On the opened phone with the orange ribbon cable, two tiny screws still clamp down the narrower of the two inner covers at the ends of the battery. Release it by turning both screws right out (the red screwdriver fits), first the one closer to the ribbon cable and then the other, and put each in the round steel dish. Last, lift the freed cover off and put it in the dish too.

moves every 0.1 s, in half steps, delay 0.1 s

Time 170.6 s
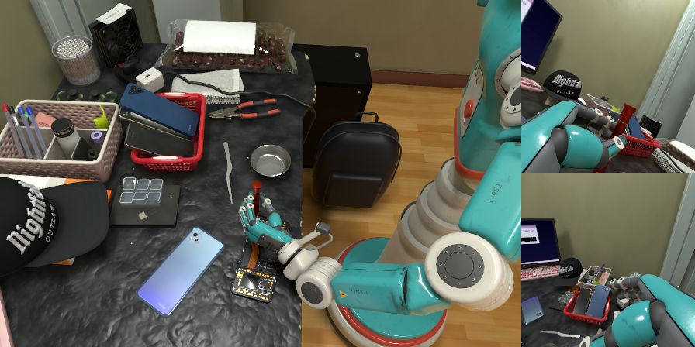C553 R512570426484561423402495517063t510492581i514569582m503570583r492570580l481569568e576584460 L498632343483499599595527516006t512475581i513458584m502460583r491461581l486474540e561608302

L504498501500486500500
L506498502500472500500
L508498501500466500500
L507498503500466500500
L505498504500466500500
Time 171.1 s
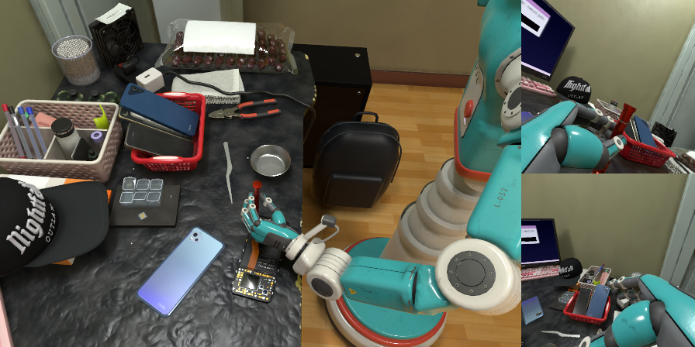C553 R512570426484561423402495517063t510492581i514569582m503570583r492570580l481569568e576584460 L498632343462499592589527537006t512475581i513458584m502460583r491461581l486474540e567610300

L505498504500466500500e521522506
L506498502500466500500
L506498502498466499500
L505498504498466499500
L505498504499466502500
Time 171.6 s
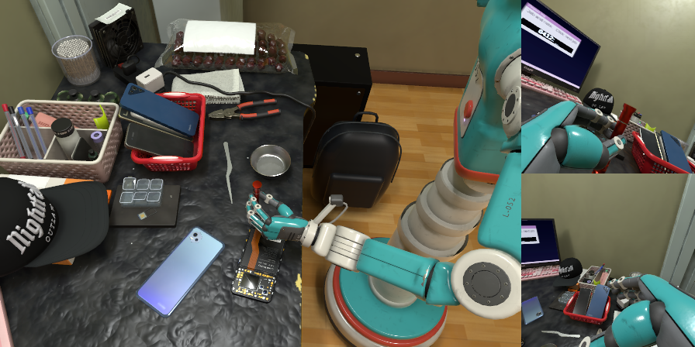C553 R512570426484561423402495517063t510492581i514569582m503570583r492570580l481569568e576584460 L498632344435500576573526563006t512475581i513458584m502460583r491461581l486474540e574617303

L505498504499466502500
L504500506500466500500
L502498505500466500500
L502498505500466500500
L503498503500466500500
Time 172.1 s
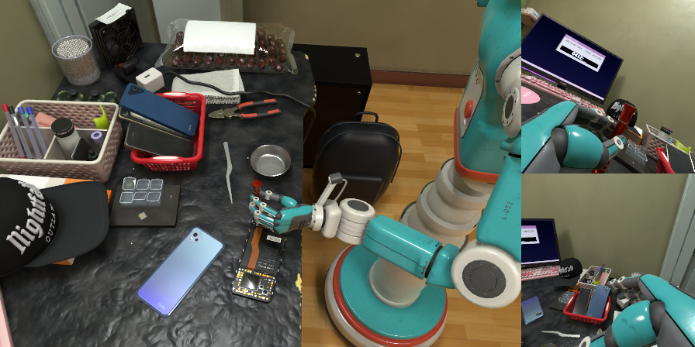C553 R512570426484561423402495517063t510492581i514569582m503570583r492570580l481569568e576584460 L498632344415500552550526582006t512475581i513458584m502460583r491461581l486474540e578626312

L503500503500466500500
L504500506500466500500
L504498506500466500500
L502498505500466500500
L501498503500466500500
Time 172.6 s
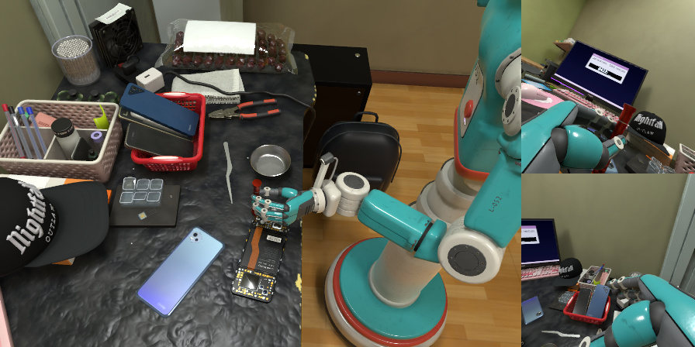C553 R512570426484561423402495517063t510492581i514569582m503570583r492570580l481569568e576584460 L498632345403500526525526593006t512475581i513458584m502460583r491461581l486474540e578632325

L501498503500466500500
L501498503500466500500
L500498504500466500500e474500546
L500498504500468500500
L499500502500468500500e464492538
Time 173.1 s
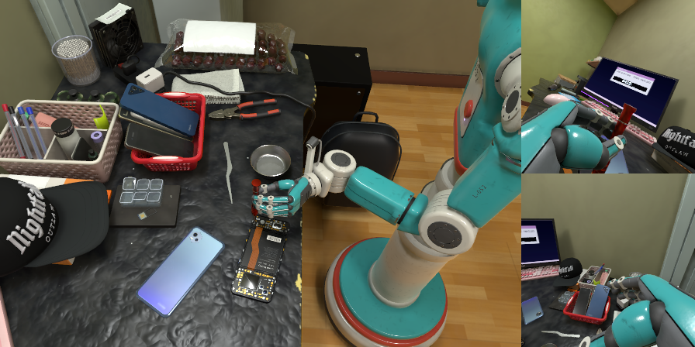C553 R512570426484561423402495517063t510492581i514569582m503570583r492570580l481569568e576584460 L498632345400500491492527596006t512475581i513458584m502460583r491461581l486474540e573633337

L499500502499468502500
L500500500499480502500
hold
hold
L503492497e493498495
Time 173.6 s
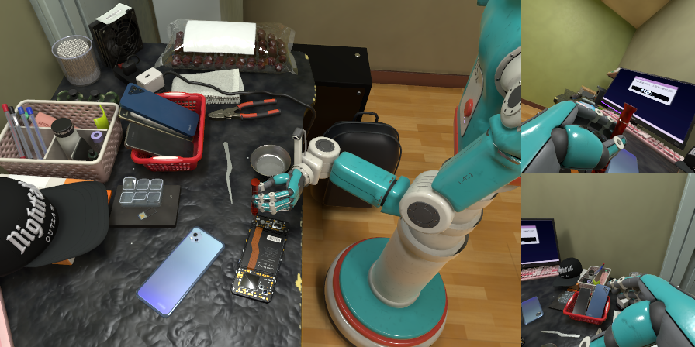C553 R512570426484561423402495517063t510492581i514569582m503570583r492570580l481569568e576584460 L497632345403500477477527594006t512475581i513458584m502460583r491461581l486474540e569632342

L503484497e494498489
L503482497500512500500e502500477
L504486495500526500500
L505492491500544500500
L506496489500560500500
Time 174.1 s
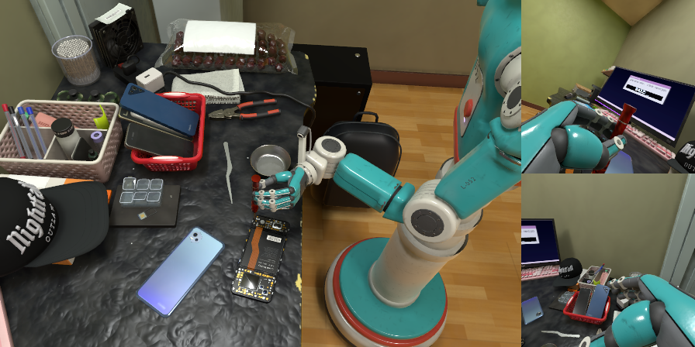C553 R512570426484561423402495517063t510492581i514569582m503570583r492570580l481569568e576584460 L498629345400500495495527596006t512475581i513458584m502460583r491461581l486474540e572632333

L506496489500572500500
L506498489500578500500
L504500491500580500500e499442395
L502500490500580500500e485432409
L499498491499580502500e473430430
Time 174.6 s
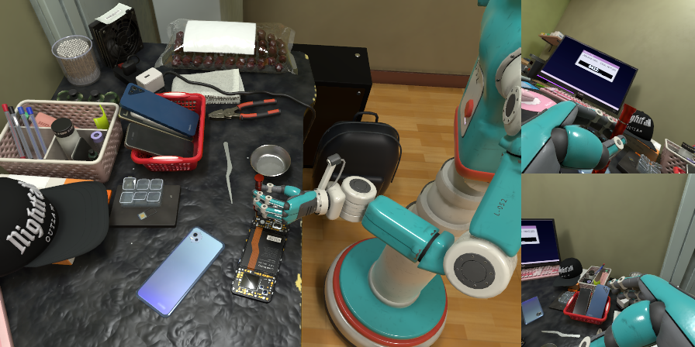C553 R512570426484561423402495517063t510492581i514569582m503570583r492570580l481569568e576584460 L499629344421500561559527576006t512475581i513458584m502460583r491461581l486474540e576620306

L498500493500578500500e461432451
L498502493501574498500
L497502492501570498500
L498502495501558498500
L501502498501542498500
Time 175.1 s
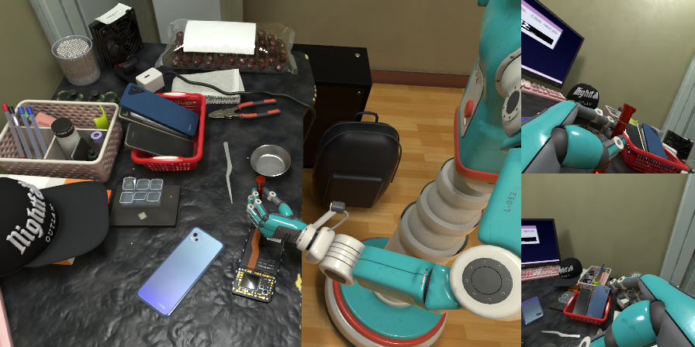C553 R512570426484561423402495517063t510492581i514569582m503570583r492570580l481569568e576584460 L499630343473500596593527526006t512475581i513458584m502460583r491461581l486474540e565607299

L504500501500522500500
L504498501500508500500
hold
hold
hold
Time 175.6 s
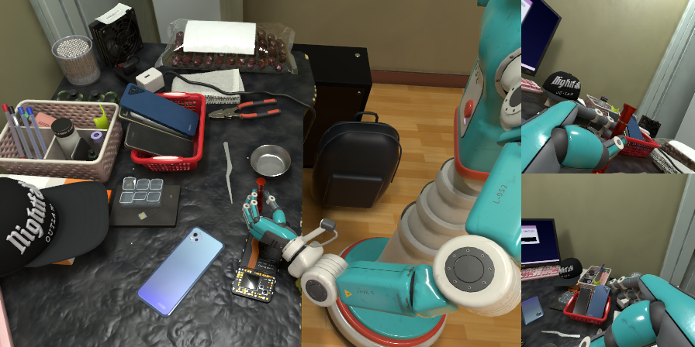C553 R512570426484561423402495517063t510492581i514569582m503570583r492570580l481569568e576584460 L499630343483500599595526516006t512475581i513458584m502460583r491461581l486474540e563606300

hold
L503498503
L504496506
hold
L504498501
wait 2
L499500497
L493502495
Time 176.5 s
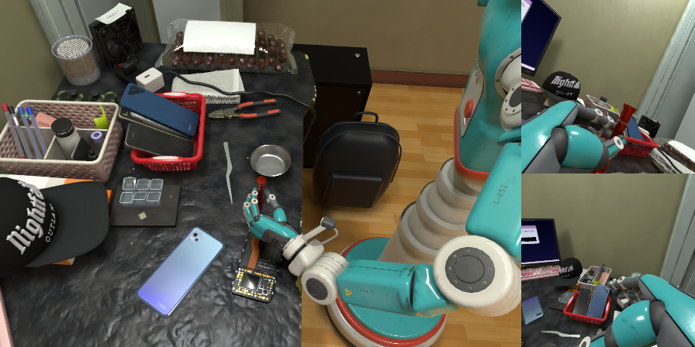C553 R512570426484561423402495517063t510492581i514569582m503570583r492570580l481569568e576584460 L499630344483500599595526516006t512475581i513458584m502460583r491461581l486474540e563606300

L493504497
L498504499
L502504501
L502506501
hold
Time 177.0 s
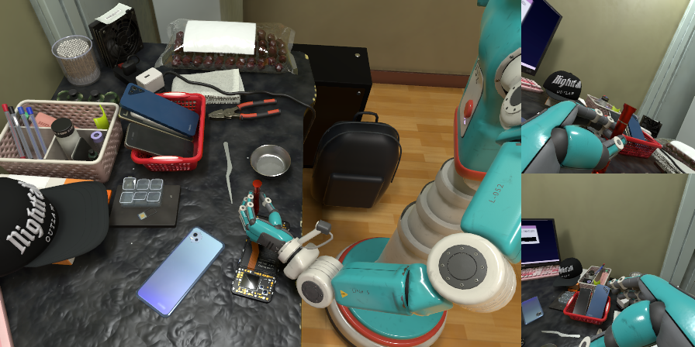C553 R512570426484561423402495517063t510492581i514569582m503570583r492570580l481569568e576584460 L498632343483500599595526516006t512475581i513458584m502460583r491461581l486474540e561608302

hold
hold
L506498500502486501500
L508498501500472500500
L507498503500466500500
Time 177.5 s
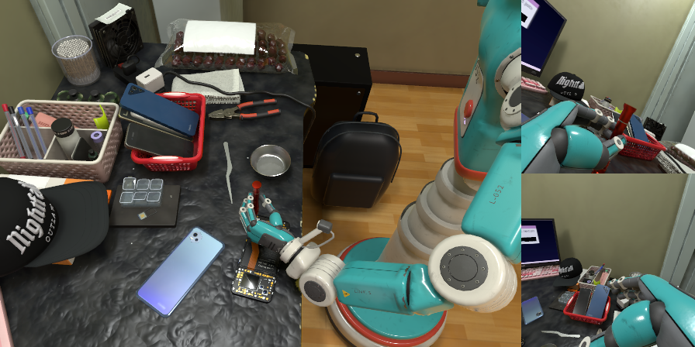C553 R512570426484561423402495517063t510492581i514569582m503570583r492570580l481569568e576584460 L498632343470500595592526529006t512475581i513458584m502460583r491461581l486474540e564608301

L507498505500466500500
L507498505500466500500
L506498502499466502500
L506498502499466502500
L505498504500466500500
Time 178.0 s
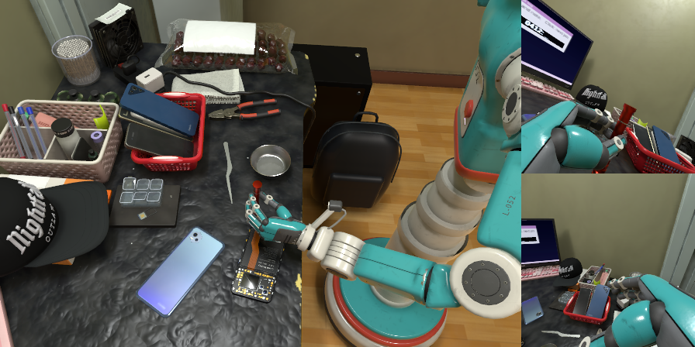C553 R512570426484561423402495517063t510492581i514569582m503570583r492570580l481569568e576584460 L498632343442500582579527556006t512475581i513458584m502460583r491461581l486474540e572615302

L505498504500466500500e523534524
L505498504500466500500
L503498503498466499500
L502498505498466499500
L504498506499466502500
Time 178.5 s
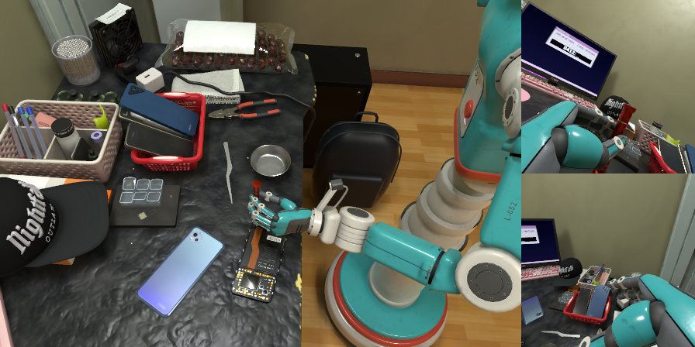C553 R512570426484561423402495517063t510492581i514569582m503570583r492570580l481569568e576584460 L498632344420500560558526577006t512475581i513458584m502460583r491461581l486474540e578624309

L504498506499466502500
L503498503500466500500
L503498503500466500500
L502498505500466500500
L502498505500468500500
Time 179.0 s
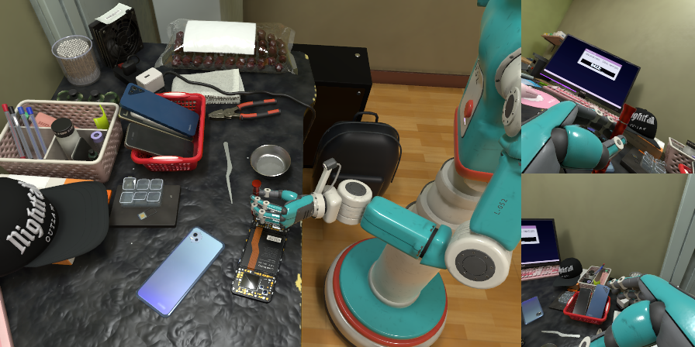C553 R512570426484561423402495517063t510492581i514569582m503570583r492570580l481569568e576584460 L498632345406500534533526591006t512475581i513458584m502460583r491461581l486474540e580631321

L503498503500468500500
L503498503500466500500
L500498504500466500500
L500500504500466500500
L501498503500466500500e470498540
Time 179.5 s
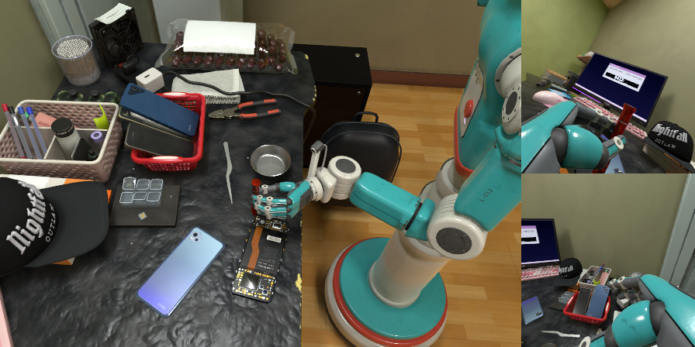C553 R512570426484561423402495517063t510492581i514569582m503570583r492570580l481569568e576584460 L498632345400501501501527596006t512475581i513458584m502460583r491461581l486474540e577634335

L501498503500466500500e463494531
L501500503500466500500
L499500502500468500500e462490533
L499500502500480500500
hold
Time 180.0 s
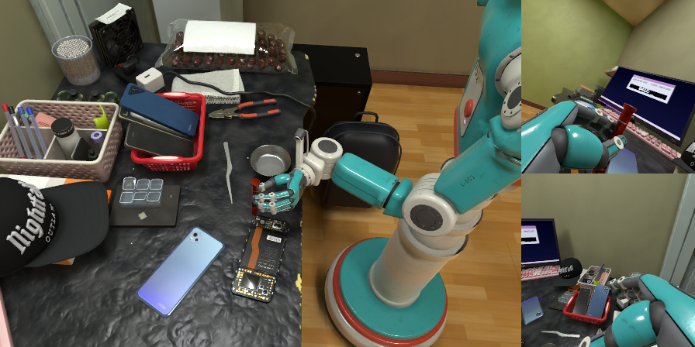C553 R512570426484561423402495517063t510492581i514569582m503570583r492570580l481569568e576584460 L497632345403500476477527594006t512475581i513458584m502460583r491461581l486474540e569632342

hold
L503498497
hold
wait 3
L501500496
hold
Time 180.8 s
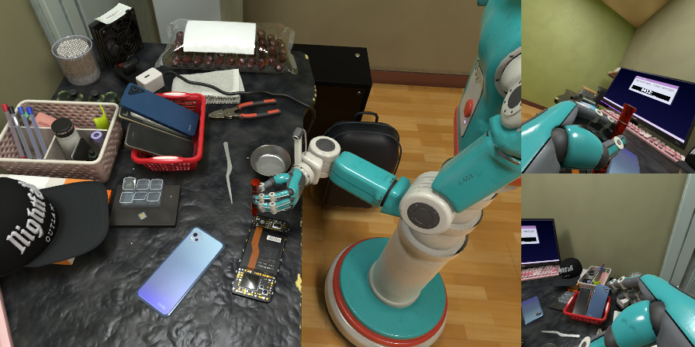C553 R512570426484561423402495517063t510492581i514569582m503570583r492570580l481569568e576584460 L497632345403501476477527594006t512475581i513458584m502460583r491461581l486474540e569632342

L501500496
hold
hold
L501490498
L501484498500502500500e493498491
L503484497499512502500e499500474
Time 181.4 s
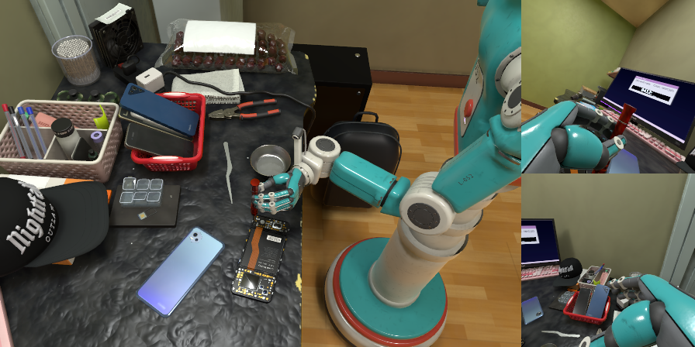C553 R512570426484561423402495517063t510492581i514569582m503570583r492570580l481569568e576584460 L497630345402501478479527594006t512475581i513458584m502460583r491461581l486474540e569632341

L505486493499526502500
L507490492502546501500
L508494490500560500500
L506498489500570500500
L504500489500576500500
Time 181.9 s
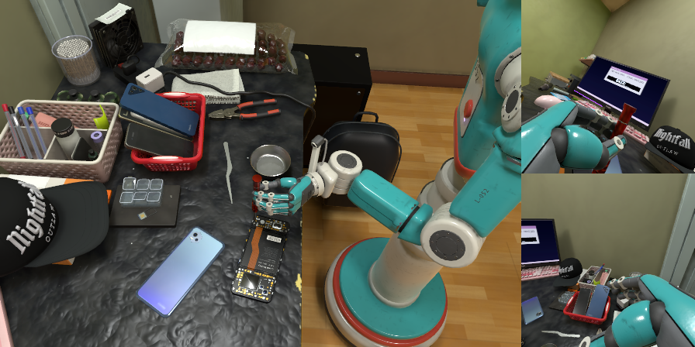C553 R512570426484561423402495517063t510492581i514569582m503570583r492570580l481569568e576584460 L498629344404500528527527593006t512475581i513458584m502460583r491461581l486474540e576630322

L504498491500580500500
L502498490499580502500e487430410
L499500491499580502500e472426427
L498502493500580500500e462430449
L498502493501576498500
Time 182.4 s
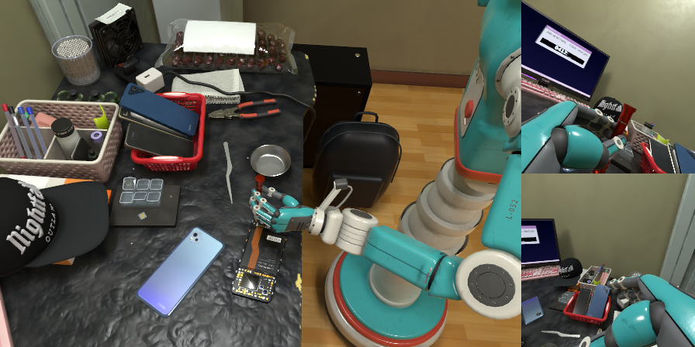C553 R512570426484561423402495517063t510492581i514569582m503570583r492570580l481569568e576584460 L499629344448500585582528550006t512475581i513458584m502460583r491461581l486474540e572613300

L498502493501570498500
L498502495501556498500
L501502498501542498500
L502500501501524498500
hold
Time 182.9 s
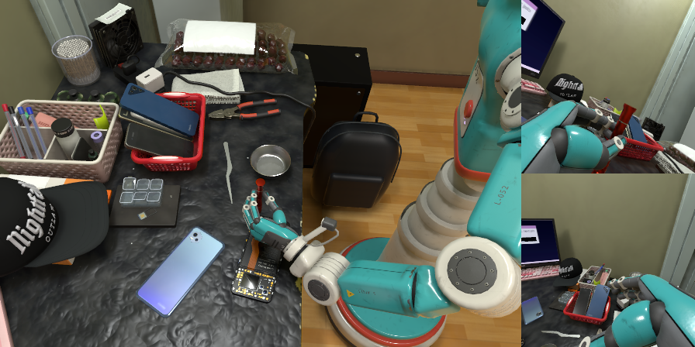C553 R512570426484561423402495517063t510492581i514569582m503570583r492570580l481569568e576584460 L499630343483500599595526516006t512475581i513458584m502460583r491461581l486474540e563606300

hold
hold
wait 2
L505496504
hold
hold
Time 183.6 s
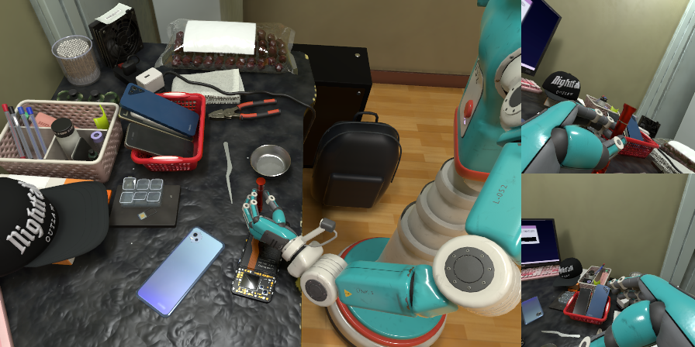C553 R512570426484561423402495517063t510492581i514569582m503570583r492570580l481569568e576584460 L499630343483500599595526516006t512475581i513458584m502460583r491461581l486474540e563606300

hold
L498500499
L494504500
L494504500
L498504499
L502504501
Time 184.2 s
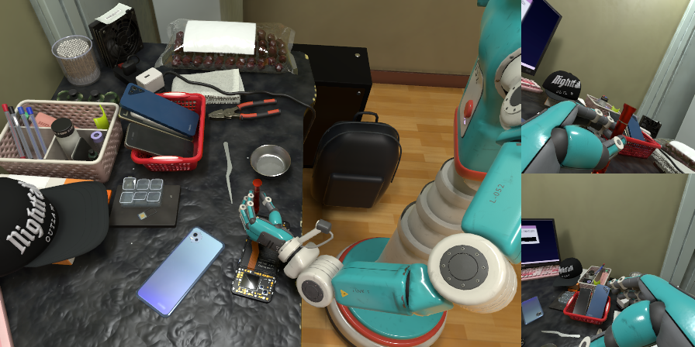C553 R512570426484561423402495517063t510492581i514569582m503570583r492570580l481569568e576584460 L498631343483500599595526516006t512475581i513458584m502460583r491461581l486474540e562607301

L504506501
hold
hold
hold
L502494501
L502490501
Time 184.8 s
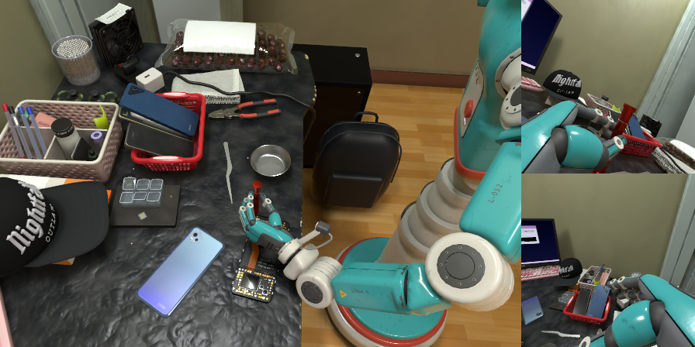C553 R512570426484561423402495517063t510492581i514569582m503570583r492570580l481569568e576584460 L498632343483500599595526516006t512475581i513458584m502460583r491461581l486474540e561608302

L503492499
L503498499
L503504499
L504506501
hold
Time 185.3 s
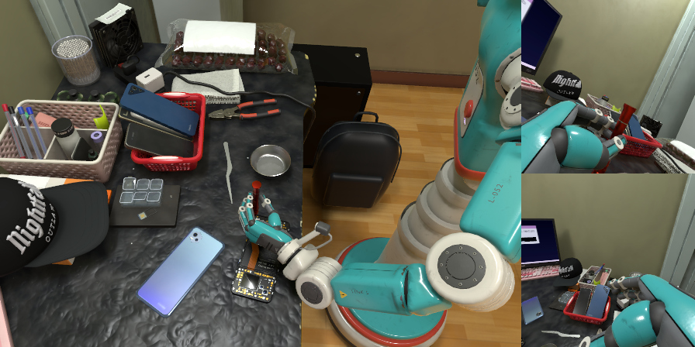C553 R512570426484561423402495517063t510492581i514569582m503570583r492570580l481569568e576584460 L498632343483500599595526516006t512475581i513458584m502460583r491461581l486474540e561608302

hold
hold
L504498501499486502500
L506496502499472502500
L507496503500466500500
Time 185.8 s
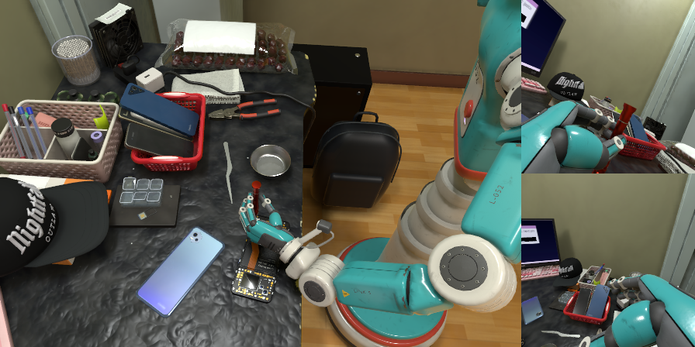C553 R512570426484561423402495517063t510492581i514569582m503570583r492570580l481569568e576584460 L498632343471500596592527528006t512475581i513458584m502460583r491461581l486474540e564609301

L507498503500466500500
L507498503500466500500
L506498502500466500500
L505498504500466500500
L505498504500466500500e524534520
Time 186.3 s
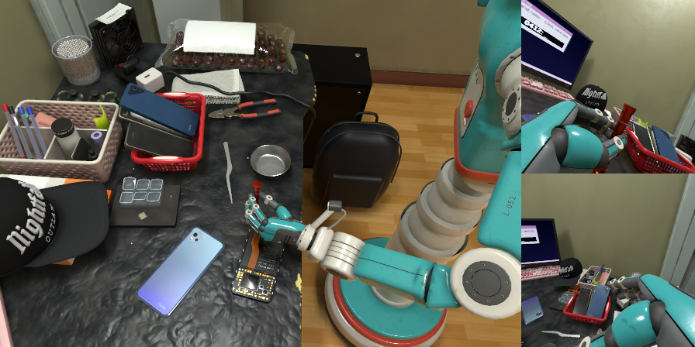C553 R512570426484561423402495517063t510492581i514569582m503570583r492570580l481569568e576584460 L498632343445500583581526553006t512475581i513458584m502460583r491461581l486474540e572615302

L505498504500466500500
L505498504499466502500
L505498504499466502500
L505498504500466500500
L502498505500466500500
